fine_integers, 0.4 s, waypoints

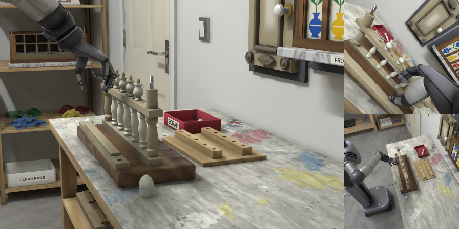R 433 -160 177, 1 -1 -100, 100 -3 1, 39, tips 13 13 104, 20 65 105, 5 65 105, -8 34 55. Base. Camera 162 -1399 364, 35 92 -20, 94 -35 0
43308,-16033,17658,22468,21810,17,3859,1262,1340,10414,2038,6454,10466,523,6464,10506,-789,3393,5517,0,0,0

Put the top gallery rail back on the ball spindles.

44567,-15782,5183,22543,21881,-39,3881,1271,1324,10415,2035,6465,10465,519,6470,10503,-788,3401,5518,16,4,-2
